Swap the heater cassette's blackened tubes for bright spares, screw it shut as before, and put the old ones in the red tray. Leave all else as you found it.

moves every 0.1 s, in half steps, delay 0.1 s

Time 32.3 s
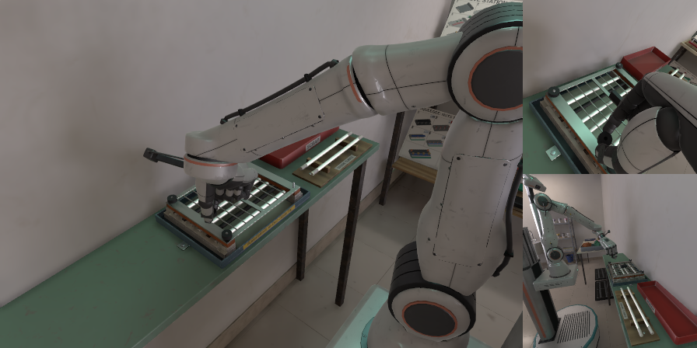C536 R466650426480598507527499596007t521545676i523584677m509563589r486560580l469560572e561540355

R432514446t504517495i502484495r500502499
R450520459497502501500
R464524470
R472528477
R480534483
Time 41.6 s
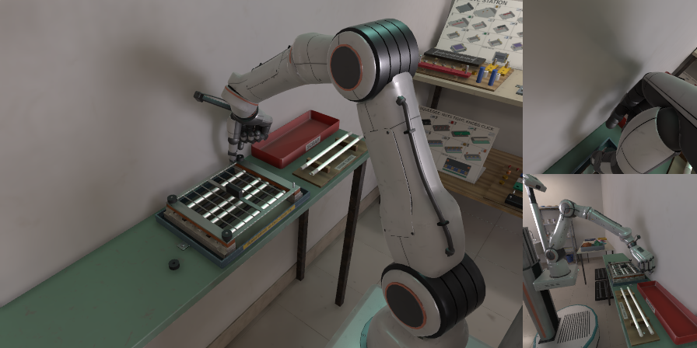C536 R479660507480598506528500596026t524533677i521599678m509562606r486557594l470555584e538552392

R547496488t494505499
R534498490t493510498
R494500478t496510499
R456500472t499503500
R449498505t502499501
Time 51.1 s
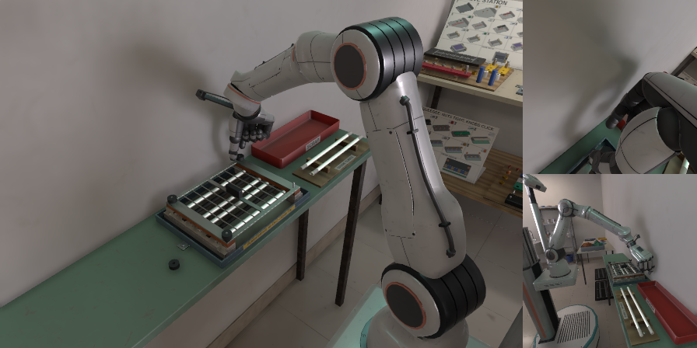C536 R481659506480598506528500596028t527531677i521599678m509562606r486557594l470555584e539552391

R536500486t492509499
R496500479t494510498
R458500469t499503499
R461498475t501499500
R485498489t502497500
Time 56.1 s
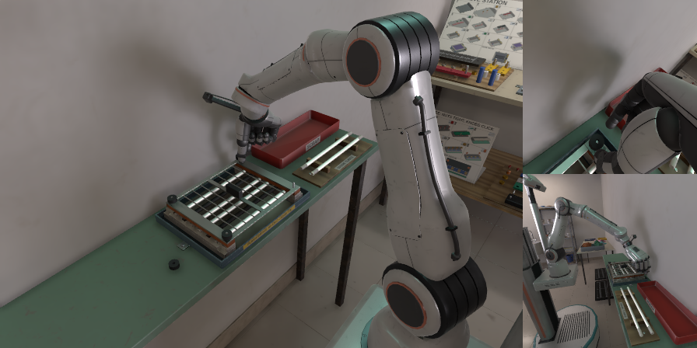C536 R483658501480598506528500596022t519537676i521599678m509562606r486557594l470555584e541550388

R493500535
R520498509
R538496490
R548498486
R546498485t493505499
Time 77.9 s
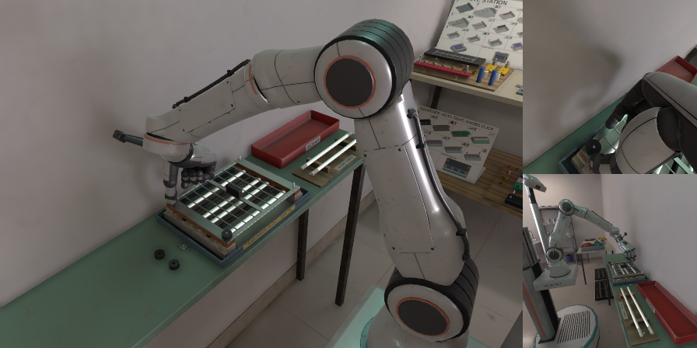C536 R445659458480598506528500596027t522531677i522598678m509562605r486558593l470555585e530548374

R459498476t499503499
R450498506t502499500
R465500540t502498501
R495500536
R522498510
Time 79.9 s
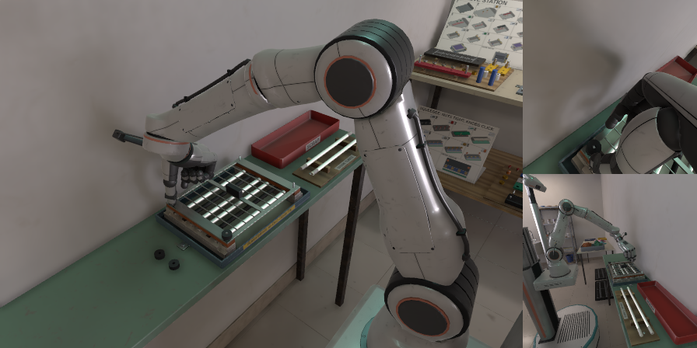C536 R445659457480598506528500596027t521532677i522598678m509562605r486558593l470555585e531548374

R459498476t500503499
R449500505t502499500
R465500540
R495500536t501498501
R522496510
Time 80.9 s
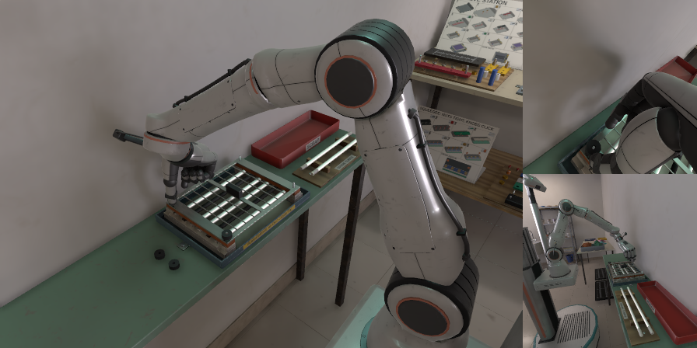C536 R445658458480598506528500596027t521532677i522598678m509562605r486558593l470555585e531548374

R460498470t500502499
R463498476t502499500
R489500491
R503498499
hold
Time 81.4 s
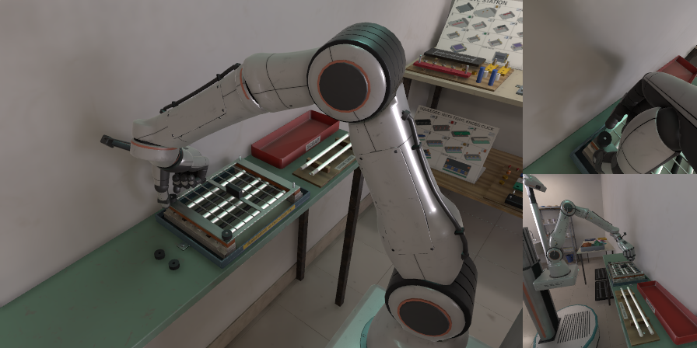C536 R440659453480598506528500596023t521536676i522598678m509562605r486558593l470555585e528549373

hold
hold
R487498530
R476498553
R494500538
R520498509
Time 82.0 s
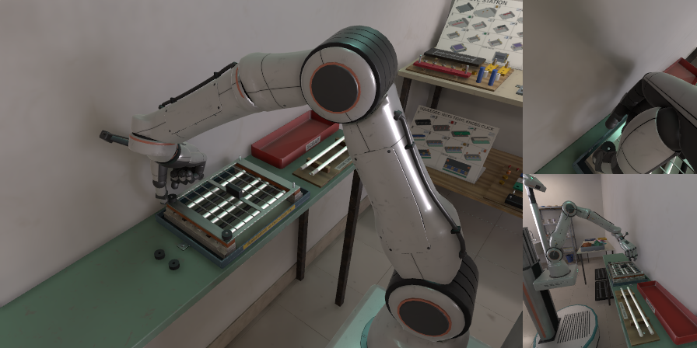C536 R437659459480598505528500596023t521535676i522598678m509562605r486558593l470555585e525551376

R538496490
R546498485t496501500
R547500488t492503500
R537504489t491506500
R496504479t493507499
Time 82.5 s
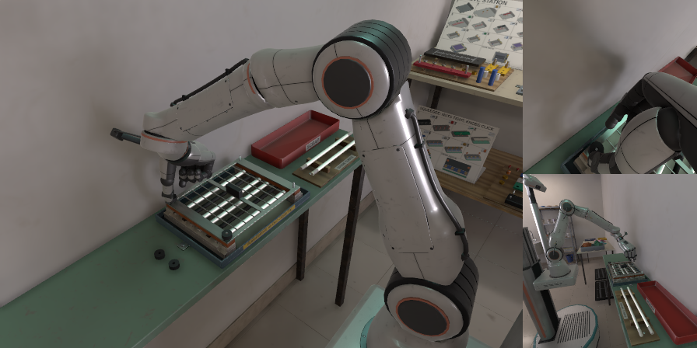C536 R444658458479598506528500596028t524530677i522598678m509562605r486558593l470555585e531548374

R457500475t499503500
R449498505t502500500
R465500540
R495498536t502499500
R522498510
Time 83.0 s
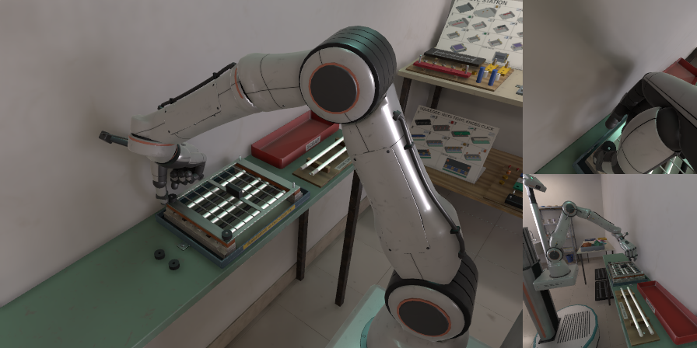C536 R437659459481598506528500596023t520535677i522598678m509562605r486558593l470555585e525551376

R537496492
R547498488t496502499
R547498488t493505499
R538500487t491509498
R496500479t494510498
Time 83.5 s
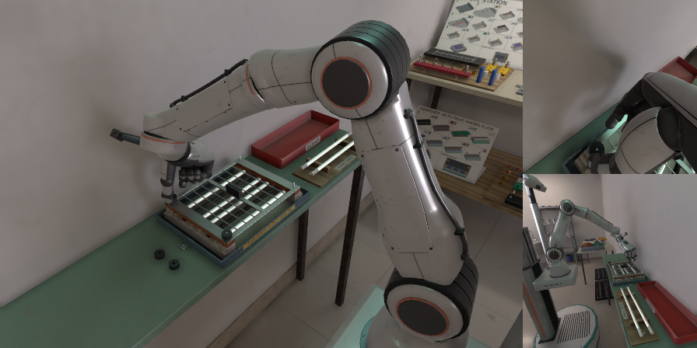C536 R444658458480598506528500596030t524528677i522598678m509562605r486558593l470555585e530548374

R459498476t499503499
R450498506t502499500
R464500542t503498501
R493500535t502498501
R522498510
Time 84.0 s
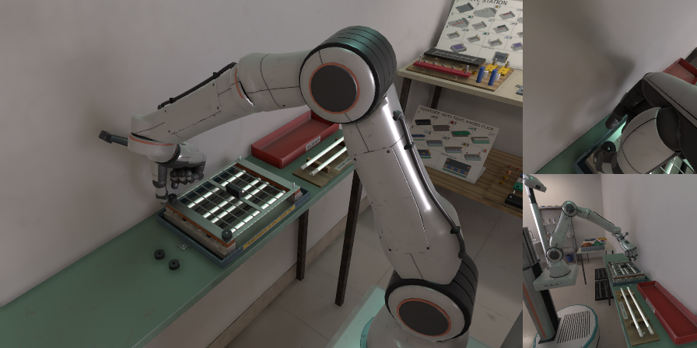C536 R437659459481598506528500596023t521535676i522598678m509562605r486558593l470555585e525551376

R540494491
R548498486
R548498486t492505499
R537502489t491508498
R495502481t494509498
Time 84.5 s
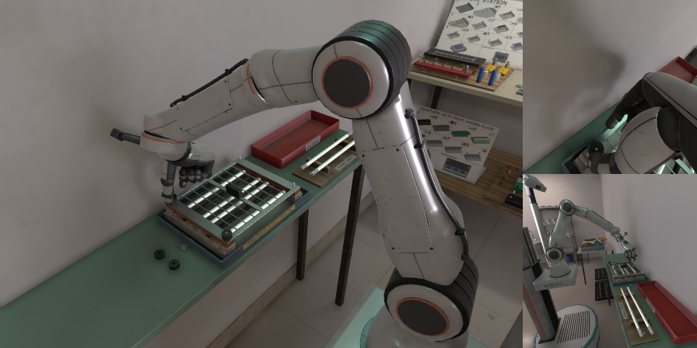C536 R444658458480598506528500596029t524529678i522598678m509562605r486558593l470555585e531548374

R457498475t499502500
R449498505t502499501
R465500540
R495500536t502499500
R520496509
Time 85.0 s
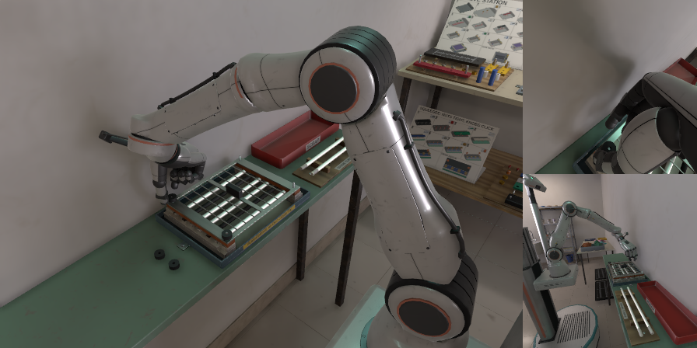C536 R437659459481598506528500596024t520535677i522598678m509562605r486558593l470555585e525551376

R540494491
R549498487
R548500489t493505499
R535502488t492509499
R496502479t495509498
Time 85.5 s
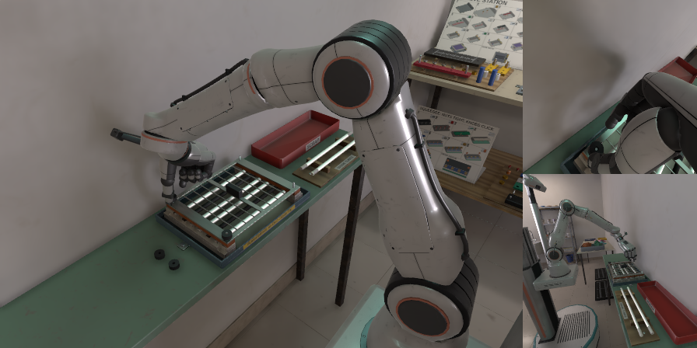C536 R444658458480598506528500596029t524529677i522598678m509562605r486558593l470555585e531548374

R459498476t499503499
R450498506t502499500
R464500542t502497501
R494498538
R522496510
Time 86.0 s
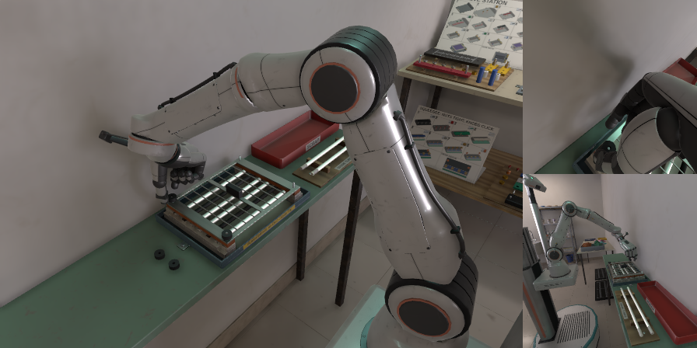C536 R437658459481598506528500596023t521535676i522598678m509562605r486558593l470555585e525551376

R538494490
R548498486
R547500488t493504499
R535502488t493508499
R494502478t496508499
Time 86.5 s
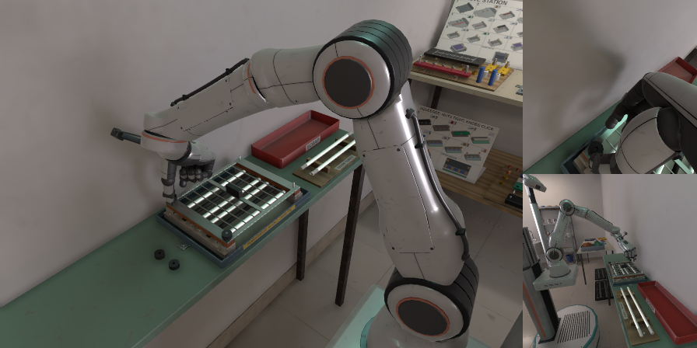C536 R444658458480598506528500596028t522530677i522598678m509562605r486558593l470555585e531548374

R460498470t500502500
R463498476t502499500
hold
hold
hold
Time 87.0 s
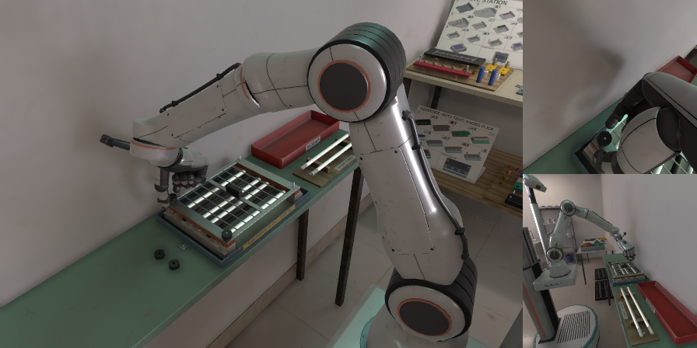C536 R440658453480598506528500596023t521535677i522598678m509562605r486558593l470555585e528549373

hold
hold
R502494501500506500500
R503492502500510500500
R503488502500516500500
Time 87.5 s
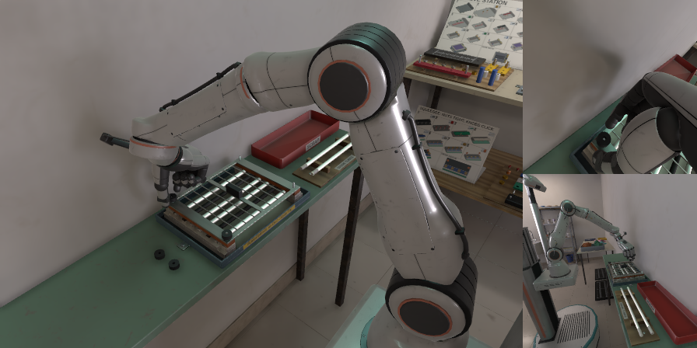C536 R440658454480598506531500595023t521535677i522598678m509562605r486558593l470555585e528549373

R503490502500522500500
R502502501500516500500
R502518501500508500500
R503516499500516500500
R504508498500526500500
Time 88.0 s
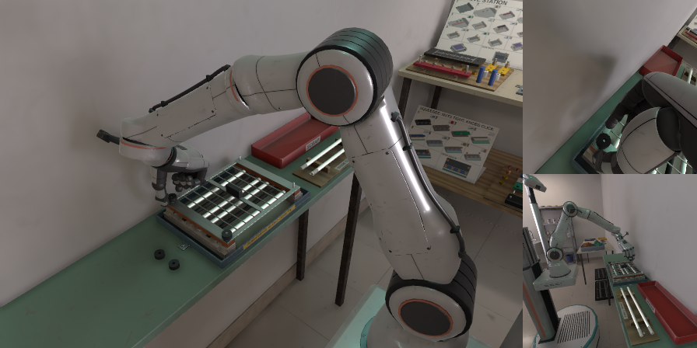C536 R440659454481598509544500590023t521535677i522598678m509562605r486558593l470555585e525551374

R501502498500520500500
hold
hold
R503496499500500500500t500503500i499498500
Rt500505500i499495500
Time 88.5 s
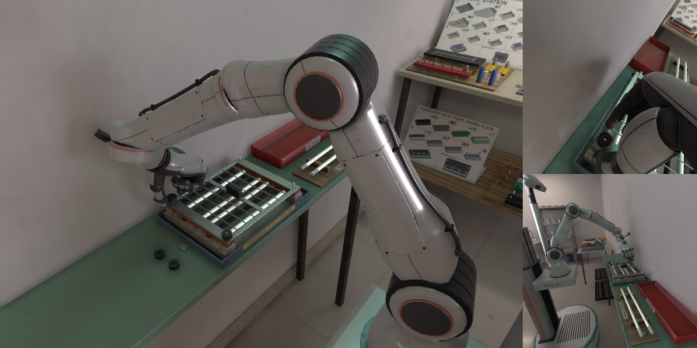C536 R440660454482598511554500584023t521535677i522598678m509562605r486558593l470555585e521553375

hold
Rt500504500i500494500
Rt500504500i500494500
Rt500504500i500494500
Rt500504500i501494500
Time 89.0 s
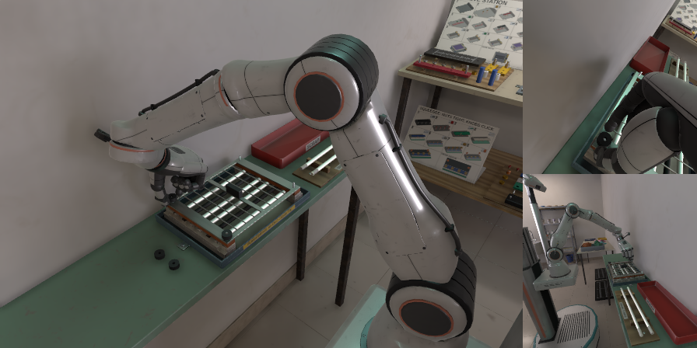C536 R440659454482598511554500584013t521542677i521591678m509561605r486558593l470555585e521553375

Rt500504500i501494500
Rt500499500i501494500
Rt500503499i500496499
Rt501511497i501490496m500500497r500500498l501501497
Rt502519495i502485494m500500495r500500496l501501496
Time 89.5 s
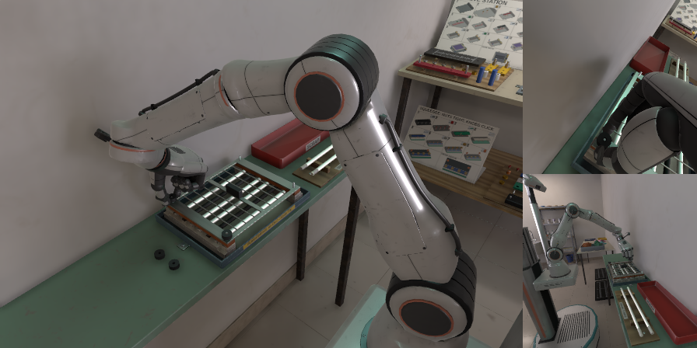C536 R440659454482598511554500584009t521543677i522585679m509561605r486558593l470555585e521553375

Rt503520494i503483494r500500496
R503496499m500500495r500500496l501501496
R502494501500498500500m500500496r500500496
R502492501500488500500m500500496r500500496l501501497
R503494502500478500500m500500496r500501496l500501497
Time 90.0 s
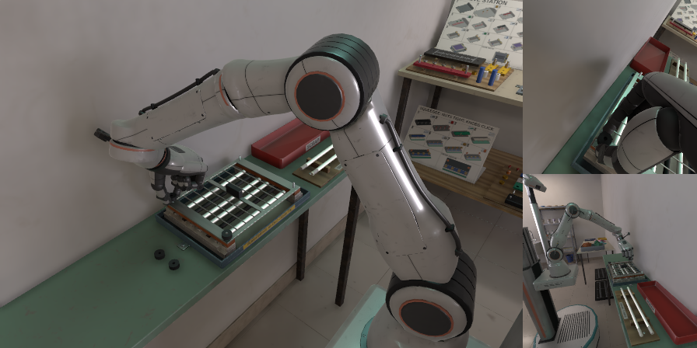C536 R440659454482598511552500585006t521545676i523584678m509562598r486558587l470557579e521553375

R503496502500470500500m500500496r500501496l500501497
R503496502499464502500t503518495m500500496r499501496l500501497
R503494502501464503500m500500496r499501496l500501497
R503494502501470503500
R503492499502482501500m500501497r500502498l500501498
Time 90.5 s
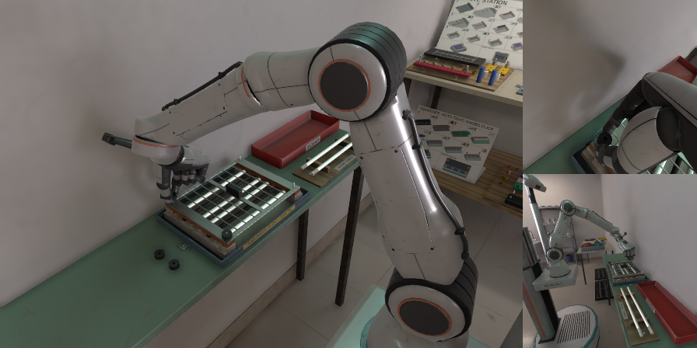C536 R440658454480598505525500597007t521545676i523584678m509562592r486559581l469559574e528549373

R503488499500494500500
hold
hold
hold
R503488499
R502476497
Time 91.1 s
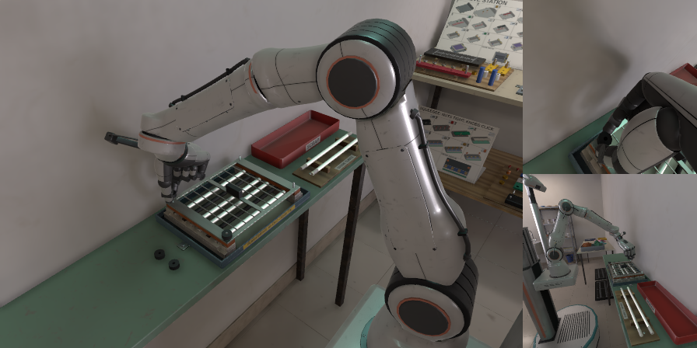C536 R440657454480598504520500598007t521545676i523584678m509563590r486560580l469560572e531548373

R498466483500502500500
R493464461500504500500
R486476434500506500500
R482494415500508500500t504518495m500501499r499501499
R481512406500508500500
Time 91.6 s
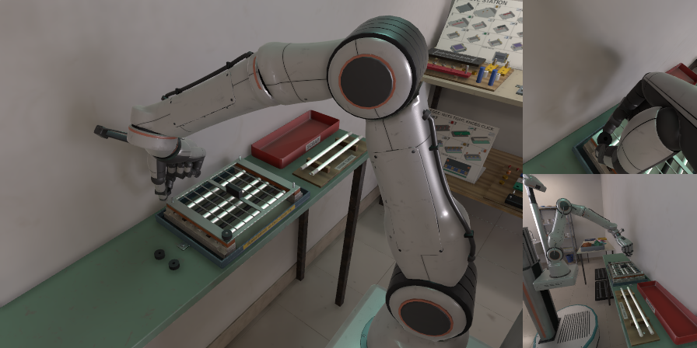C536 R438650446480598505523500597007t521545676i523584678m509563590r486560580l469560572e533546369

R483526411498508499500
R487544432498506499500
R492558458
R499552478
R502532492
